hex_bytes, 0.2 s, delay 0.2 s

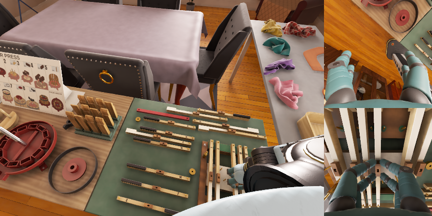R 292 665 153, 0 100 0, -98 0 21, 6, tips 19 -11 130, 19 11 131, -19 11 131, -19 -11 130. L -489 358 19, 0 100 0, 91 0 41, 112, tips 19 66 131, 19 -66 131, -19 -66 131, -19 66 131. Base. Camera 729, 0 79 61, 100 0 0

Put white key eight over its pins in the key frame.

800800800800800800E198007D680280081D80180081E8018007D67FF8027FC802800800800000800800800800800800800800800800800800800800800
